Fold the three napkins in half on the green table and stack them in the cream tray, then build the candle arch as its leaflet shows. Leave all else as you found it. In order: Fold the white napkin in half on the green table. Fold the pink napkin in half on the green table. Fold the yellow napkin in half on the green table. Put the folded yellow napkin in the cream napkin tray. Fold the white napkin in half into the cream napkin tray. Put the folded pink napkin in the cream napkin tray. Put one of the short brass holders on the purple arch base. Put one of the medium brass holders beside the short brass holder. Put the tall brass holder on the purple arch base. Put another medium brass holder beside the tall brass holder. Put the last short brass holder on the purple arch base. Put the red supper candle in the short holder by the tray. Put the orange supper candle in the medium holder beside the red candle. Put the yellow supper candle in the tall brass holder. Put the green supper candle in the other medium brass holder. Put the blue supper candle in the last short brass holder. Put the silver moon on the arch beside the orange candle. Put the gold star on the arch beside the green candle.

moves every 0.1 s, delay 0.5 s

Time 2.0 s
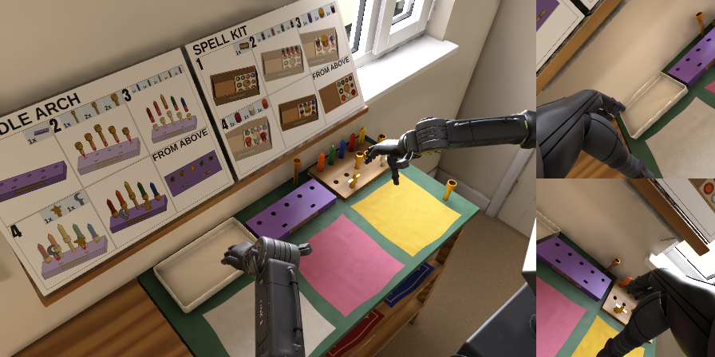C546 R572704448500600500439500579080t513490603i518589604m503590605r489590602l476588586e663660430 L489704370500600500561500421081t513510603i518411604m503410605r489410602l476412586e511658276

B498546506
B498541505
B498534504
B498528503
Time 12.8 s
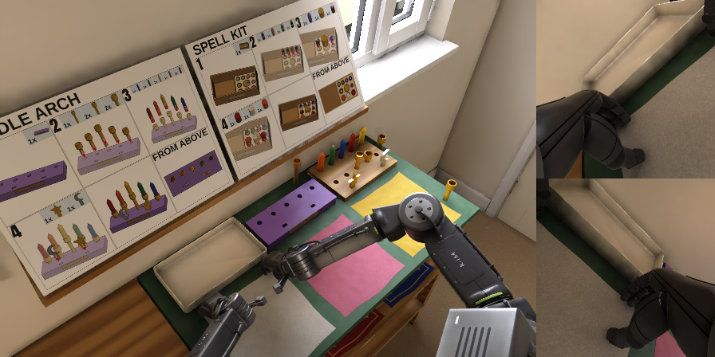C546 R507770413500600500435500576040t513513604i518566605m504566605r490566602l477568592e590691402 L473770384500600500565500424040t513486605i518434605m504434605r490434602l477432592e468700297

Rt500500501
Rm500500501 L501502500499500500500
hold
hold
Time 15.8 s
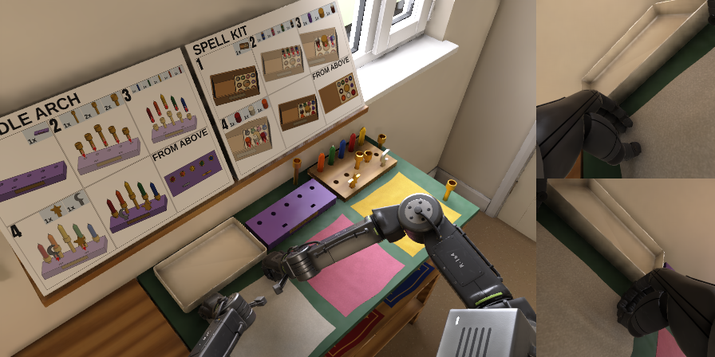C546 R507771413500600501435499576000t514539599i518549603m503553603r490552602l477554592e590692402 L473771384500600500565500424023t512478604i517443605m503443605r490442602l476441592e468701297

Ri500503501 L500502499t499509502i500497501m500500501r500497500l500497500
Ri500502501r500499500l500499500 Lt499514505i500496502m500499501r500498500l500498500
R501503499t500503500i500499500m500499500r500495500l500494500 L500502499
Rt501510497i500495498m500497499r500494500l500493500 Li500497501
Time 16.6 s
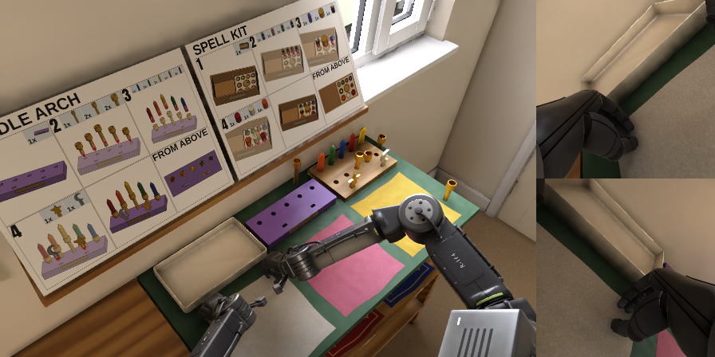C546 R507771413499600501435499576015t513525604i517552605m503554605r490553602l476555592e590692402 L473771384500600500565500424010t513471604i517450605m504448605r490446602l477445592e468701298

R500499499500500500500t499487505i500503502m500502502r500503500l500503500 L500500499t502485495i500506498m500503499
R500499500t499485506i500504502 Lt502485494i500508497m500504498
Ri501505502 Lt501490496r500502500l500502500
L501499499
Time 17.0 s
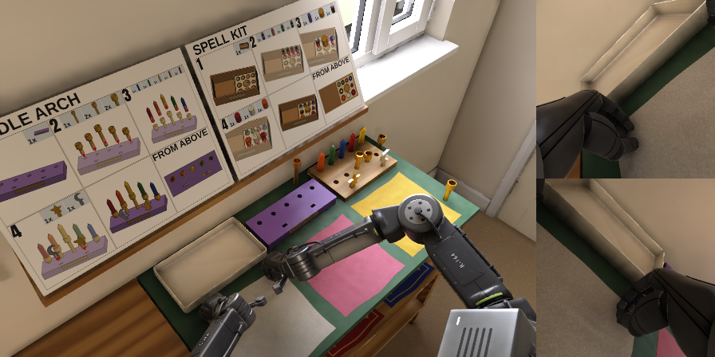C546 R507771413499600501435499576000t514539600i517548604m503550604r490548602l477550592e590692402 L473771384500600500564500424010t512471604i517449605m503448605r490447602l477445592e468701297

Rt500496501i501505502 Lm500501500
Rt500499500i500502501m500500501r500498500l500498500 Lt499510504i500497501m500497502r500501500l500502500
R501501499t500504500i500496500m500495500r500494500l500494500 Lt499506504i500501501m500501502r500505500l500506500
R501502499i500495500 Lr500505500
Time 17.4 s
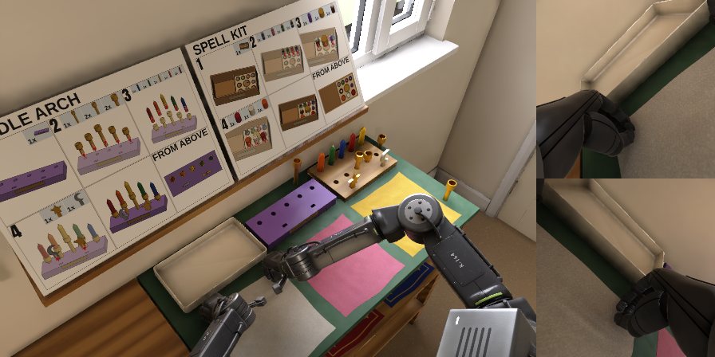C546 R507771413499600501435499576005t513531604i517548605m503550605r490550602l476552592e590692402 L473771384500600500565500424000t514460600i517452604m503451603r490453602l477451592e468701297

Ri500494500m500494500r500494500l501494500 Lt500498501i500502501m500504501r500506500l501506499
R501503499t500504500i500493499m500494500r500494500l501494500 Lt500496500i500504500m500505500r500504500
Rt500504500i500498499m500495500r500494500l500494500 L501502499t500495500i500505500m500505500
Rm500494500r500495499l500495500 Lt500495500i500505500m500506500
Rt500504500 L501503499i500506499m500502500
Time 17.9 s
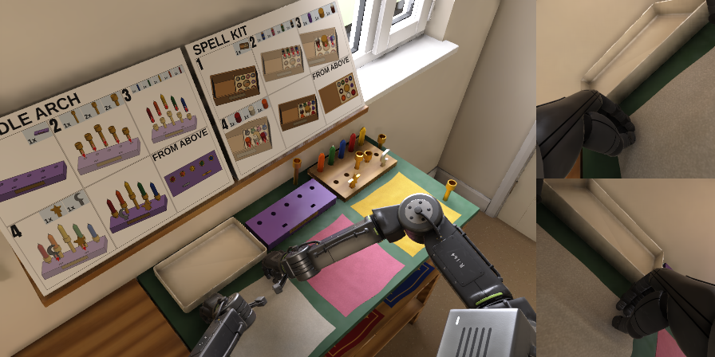C546 R507770413499600501435499576005t513531604i518548606m503549606r490547603l476549592e590692402 L473771384500600500565500424001t512465604i518452605m503451605r490457603l476456592e468701297

Rt500504500m500499499 Li500507498m501501499
R502503498t500505500 Lt502484494i499509496m501505497
Rt501512495i499492497m501494497 Lt505468484i498516492m501510495
Rt503526485i498484493m501489495 L500502499t508457471i497523487m501513493
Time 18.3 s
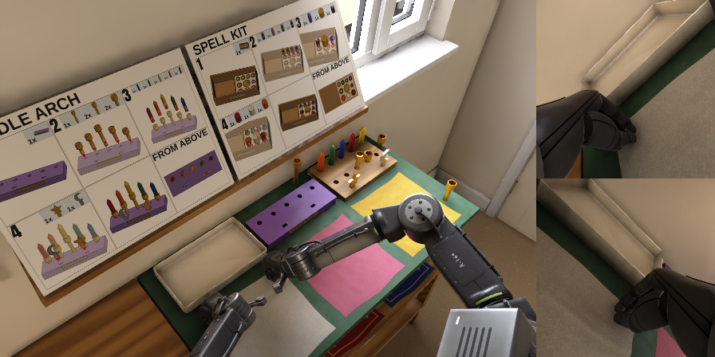C546 R507770414499600501435499576000t513535604i518546606m503543606r490541603l477543592e590692402 L473771384500600500565500424000t512463605i518455606m503455606r490461603l477460591e468701297

Rt506538473i497474487m502485492 Lt509459471
Rt506536474 Lt509463472
Rt505526480i495482490m501491495 Lt509464473
Rt506517486
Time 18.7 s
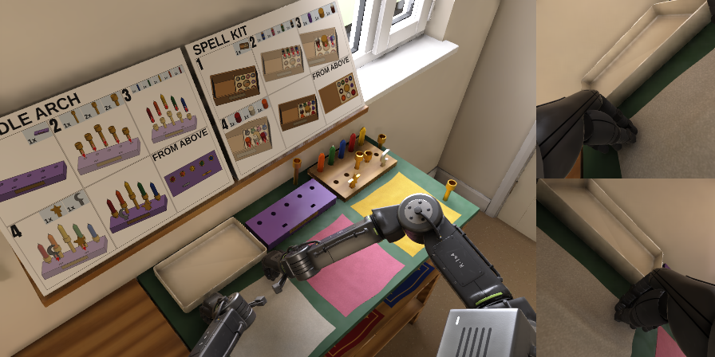C546 R507770414499600501435499576000t513538605i518547606m503542605r490538602l477540592e590692402 L473771384500600500565500424000t511461605i518458605m503457605r490461603l477460591e468701297

Rt506516487 Lt509466474
hold
hold
Ri498484491
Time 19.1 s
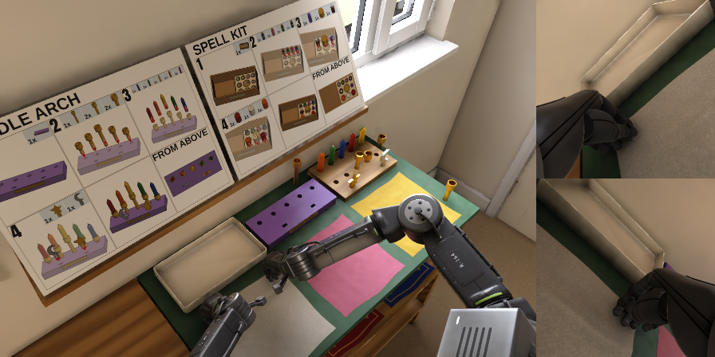C546 R507771413499600501435499576000t512557596i518538603m504532601r490538602l477540592e590692402 L473771384500600500565500424000t511454602i518459605m503457605r490461603l477460591e468701297

hold
Rt507517487
hold
hold
Rt507517486 Lt508467475
hold
R500500499
hold
hold
hold
hold
hold
Lt508469476
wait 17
R501497499 L501499498
R502494498t507516487m501496498 L502496497t508471478
R502492498t505506495i499492495m500502500r499504501l499504500 L502494497t506482488i498514493m501505497r499496500l499496501
R503491497t503492504i499498499m499506502r500504500l500503500 L503491497t503498498i499507497m501502499r500497500
R503492496t502474509i501511502m499516504r500507500l500509500 L504492496t501518504i500493501m500493501r500493500l499490501
R504493496t501468510i501514502m498524506r500513500l500515500 L504493495t501524503i501488500m499486501r500487500l500488500
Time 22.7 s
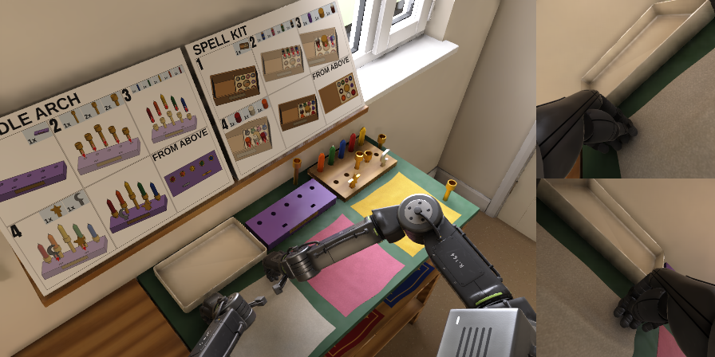C546 R507771413499600501435499576000t511558595i518537603m504531601r490538602l477540592e590692402 L473771384500600500565500424000t511450601i518459605m503459604r490461603l477460591e468701297

R504494495499500499500t500464510i502517501m498526505r500516501l500518500 L505495494t500529503i500483501m499484501r500484500l500485500
R505495494t498458511i502526502m497531506r500517500l501519500 L505495494t500531503i501482502m500483501r500483500l501486500
R505495493t497456512i503528503m498537507r500516500l499517500 L505496493t500525501i500480501m501485500r500483500l500483500
R506496493500500500500t498452509i503533504m499527504r500519500l500516498 L506496493t500521500i499480500m501483500r500481500l501484499
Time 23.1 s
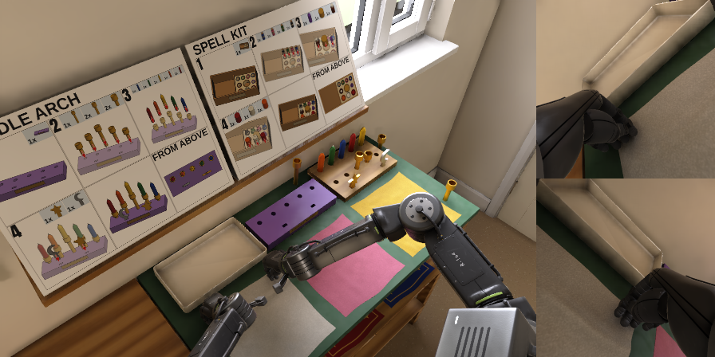C546 R508769413499600501435499576000t511556595i517538603m504533601r489542602l476543592e591691403 L474769384500600500565500424000t512452601i519458605m503458605r489459602l476457592e468700296

R506496492t501469500i500525500m501521500r500516500l500515496 L506496492t500520500i499480499m501480500r500484500l500481496
R507497492t502477497i498520500m501520500r500517499l501512495 L507497492t501518499i499485499m500480499r500484499l500484494
R507497491t502486496m501516499r500515499l500510495 L507497491t501513499i499488498m500485499r500485499l500489495
R508498490 L508498490l500494497
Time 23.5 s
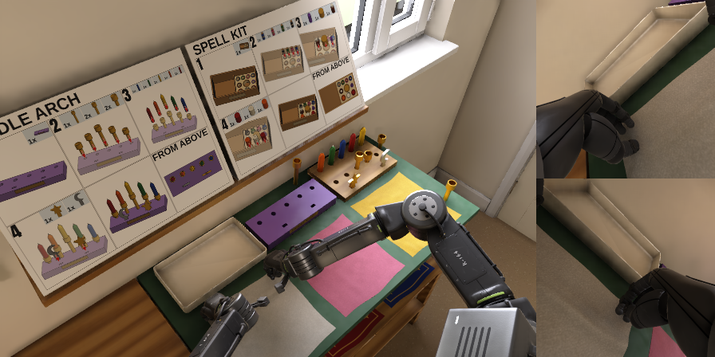C546 R509767412500600500435500576000t511549597i518543600m503546602r489558603l476562593e592690403 L475768382500600500565500424023t512478604i519442606m502442606r489442602l476441593e467699295

R508499490t501497499i499503500 L508499490
R508499489 L509499489
R508500489i499501500l500502499e501497500 L509499489i500499500
R508500489 L509499489
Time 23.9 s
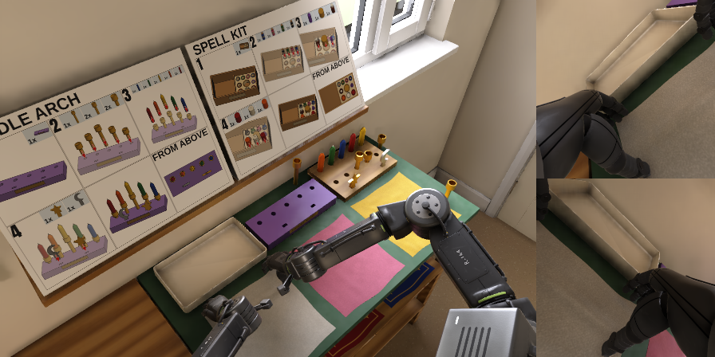C546 R510766409500600500435500576073t511497605i520583605m502581606r489580603l476582589e594689403 L476766380500600500565500424072t512503604i518418606m503419606r489421603l476418589e467698294

R509500489 L508500489
R509499489 L508500490e499497498
R509499489 L508500490
R508500490 L508500491
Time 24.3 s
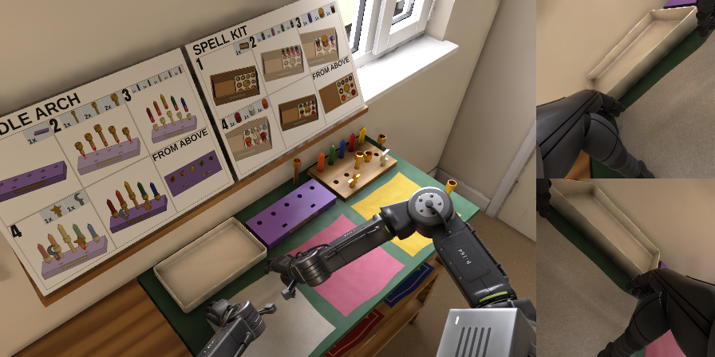C546 R513766406500600500435500576080t512489603i518590604m503590605r489590602l476586587e595689404 L479766377500600500565500424081t513511603i517411604m503411605r489410602l476412586e466698292

R507501491 L508501490
R507502491 L507501491
R507502491 L507502491
R507502491 L506502492
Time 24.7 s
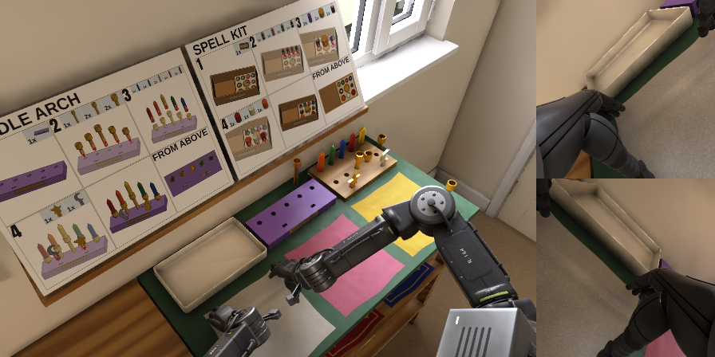C546 R516766402500600500435500576080t512490603i518589604m503590605r489590602l476588586e597688404 L482766373500600500565500424081t513511603i517411604m503411605r489410602l476412586e465698290

R506501492 L507502492
R506502493 L506502493
R506503493 L506502493
R505504494 L506503494
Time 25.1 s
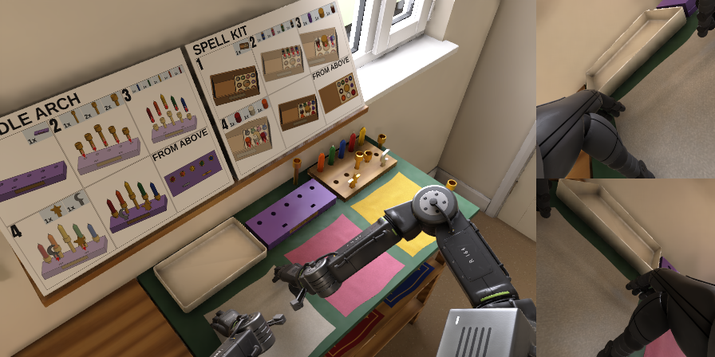C546 R518766400500600500435500576080t512490603i518589604m503590605r489590602l476588586e597688404 L484767370500600500565500424081t513511603i517411604m503411605r489410602l476412586e465698289

R505504494 L505504494
R504505494 L504505495
L503504496
hold
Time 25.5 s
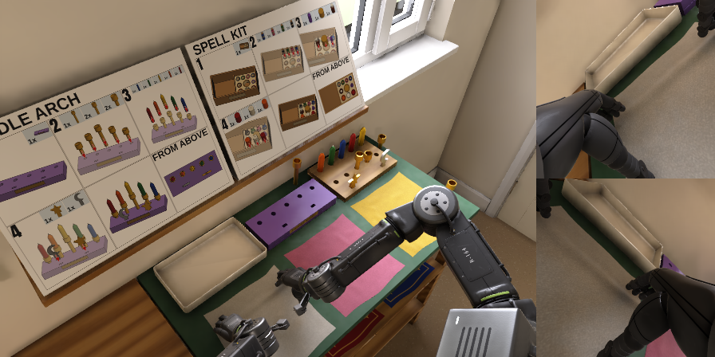C546 R520767397500600500435500576080t512490603i518589604m503590605r489590602l476588586e598688405 L486767368500600500565500424081t513511603i517411604m503411605r489410602l476412586e464698288

R502500499
hold
hold
hold
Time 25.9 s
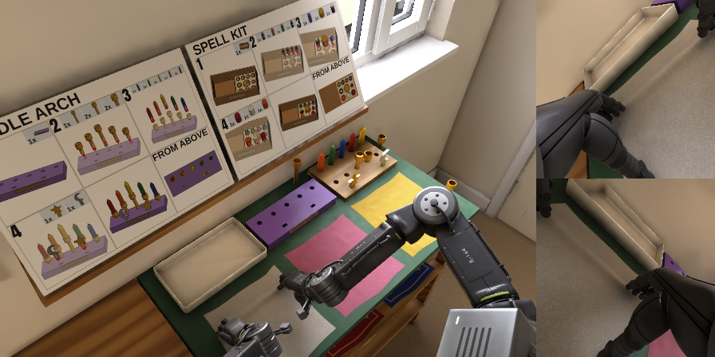C546 R521768395500600500435500576080t512490603i518589604m503590605r489590602l476588586e599689405 L487769366500600500565500424081t513511603i517411604m503411605r489410602l476412586e464699287

hold
hold
R500500499 L501500499
R500501499 L501501499
